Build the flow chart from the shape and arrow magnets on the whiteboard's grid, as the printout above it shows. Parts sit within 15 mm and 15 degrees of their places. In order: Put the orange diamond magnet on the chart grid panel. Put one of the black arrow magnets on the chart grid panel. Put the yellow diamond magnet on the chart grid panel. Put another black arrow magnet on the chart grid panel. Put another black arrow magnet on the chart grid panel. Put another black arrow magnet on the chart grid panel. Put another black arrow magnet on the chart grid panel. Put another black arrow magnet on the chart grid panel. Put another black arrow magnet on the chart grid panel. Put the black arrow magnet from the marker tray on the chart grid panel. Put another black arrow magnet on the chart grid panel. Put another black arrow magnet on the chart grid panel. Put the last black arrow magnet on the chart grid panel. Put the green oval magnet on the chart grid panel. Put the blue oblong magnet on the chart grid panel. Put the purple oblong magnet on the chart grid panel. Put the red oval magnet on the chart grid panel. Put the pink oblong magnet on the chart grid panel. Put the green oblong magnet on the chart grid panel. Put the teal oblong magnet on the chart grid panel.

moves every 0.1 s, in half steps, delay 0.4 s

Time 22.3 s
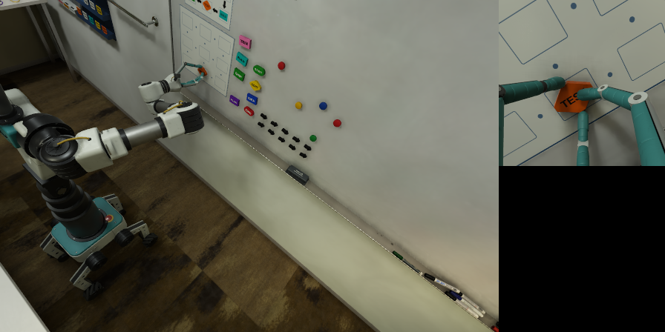C553 R476695530573500569534587464030t500468699i500500696m472518699e474663414

R478500526t500502500i529516501m502498500
R489500516500498500500t500503500i523513501m503498500
R495498509i515508502m503498501
R500498502500500500500t500502500i508504502m503498500
R506498499500502500500i503501503
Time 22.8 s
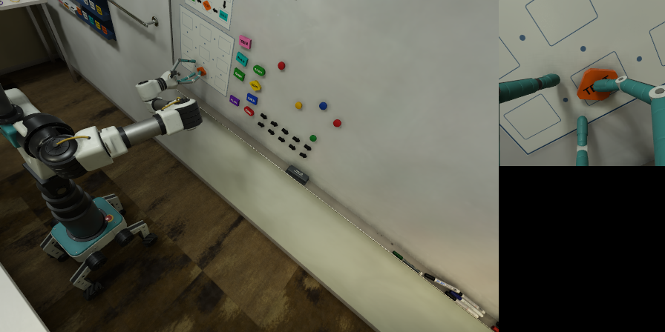C553 R468696537567500574537587466059t500461699i524514697m465521699e472662418

R510498498500504498500i499499503
R511498496500506498500i497498503
R515498493500506500500i496498502
R517498493500506500500i497498502
R515496493i497498501
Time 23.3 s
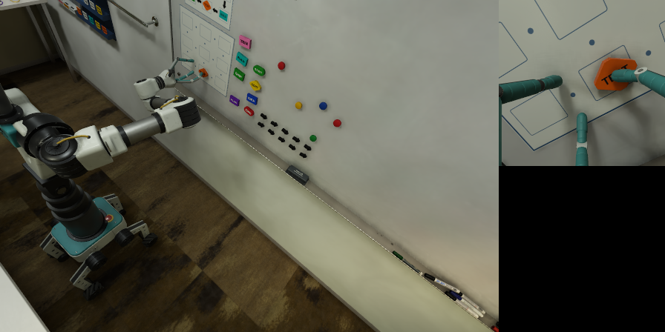C553 R466696538567500574537587466067t500465699i543524698m469518699e471662420

Ri498499501
hold
hold
hold
R505498507
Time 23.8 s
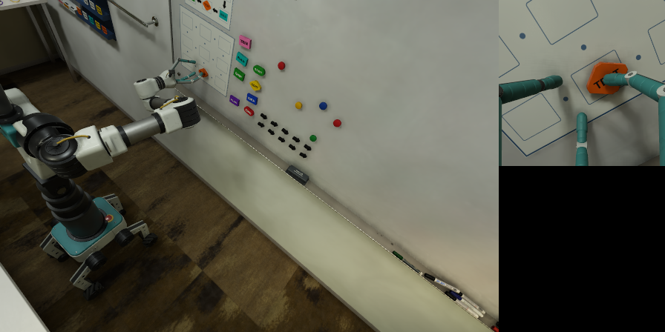C553 R468696536571500571535587464059t500465699i532519700m470518699e471663420

R506498511
R506496513
R496488501e505506493
R436456434i502500502e528554463
R371412354e534588449
R372404311502502500500t500505500i495496499m504497500e537582443
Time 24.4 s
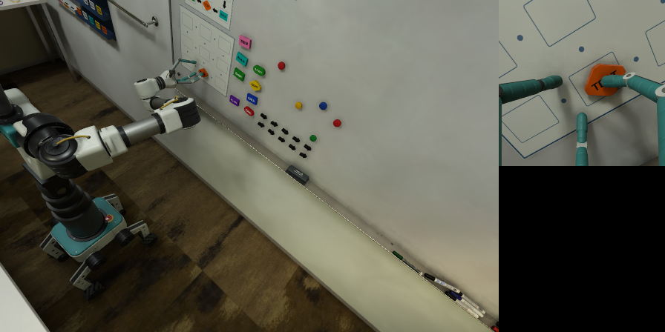C553 R469696536571500570535587464058t500465699i530518699m470518699e471663420

R459430333502512500500t500510500i489494499m509495500
R556478381502520500500t500511500i488493499m510494500
R617510415502526502500t500511500i489494499m510494500
R633518424502526502500t500503499i495497498m505497499
R636518428502526502500t500501500i499499500m501500500
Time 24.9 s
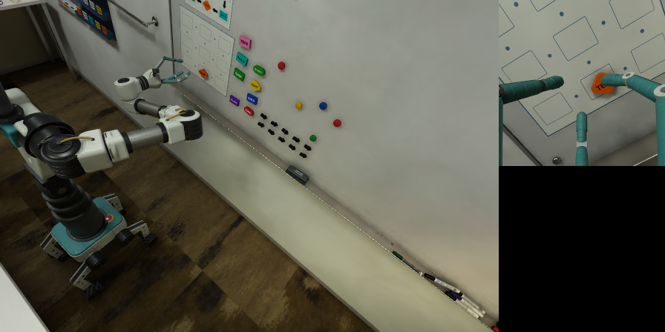C553 R453684516570501571535587464052t500468699i529517700m472516699e474672414

R636520430500526502500t500501500i499500500m501500500
R638522429500526502500t500507499i493496498m508496498e528502402
R636520430500526502500t500500501i499500500m501499500e524498404
R636520430502526502500t500501500i499499500m501499500e519496409
R638520431503526504500t500505499i493496499m506496499
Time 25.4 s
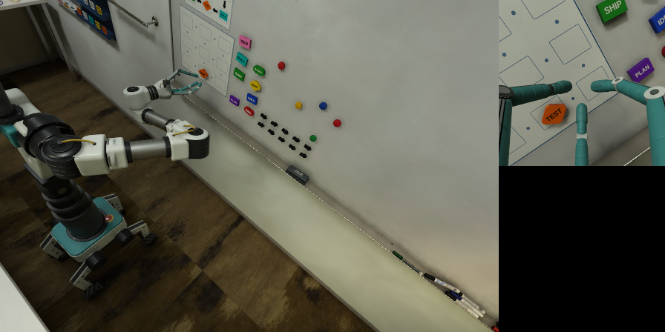C553 R477686498581501559528587460029t500479699i518510699m482510699e483676397

R638520431503526504500t500502500i499500500m501499500
R638520431500526502500t500498501i503502501m497502501
R638520429500524502500i505503502
R632518432500524502500e503498438
R625516438500522502500e501496449
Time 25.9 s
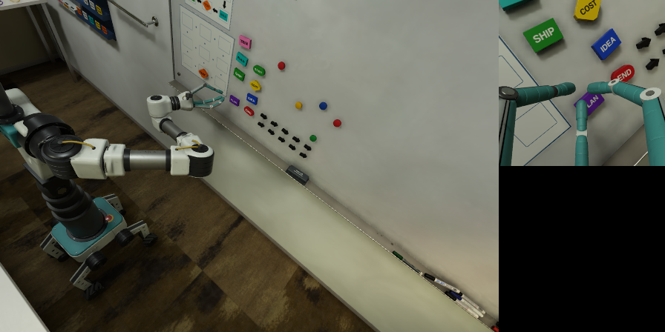C553 R506691483590502543518588457013t500485698i511506698m489506698e488676378

R606514447500520502500e500498465
R586510457502516500500e499500474
R556506470502510500500
R529502483500506500500
hold
